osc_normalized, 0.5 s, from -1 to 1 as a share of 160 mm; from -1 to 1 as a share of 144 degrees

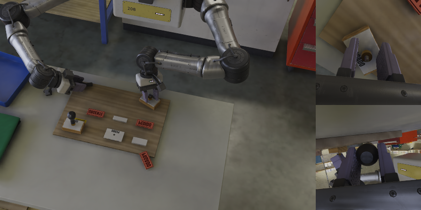R 420 -194 34, -45 70 -56, -84 -54 0, 29. L 427 102 53, 30 17 -94, 51 -86 0, 31. Camera 1462 293 1372, -60 -9 -79, -22 97 5

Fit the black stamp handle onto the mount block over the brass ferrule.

[-0.045, 0.332, 0.355, 0.009, -0.161, 0.069, 1.00, 0.074, 0.016, 0.167, 0.002, 0.001, 0.000, 0.35]
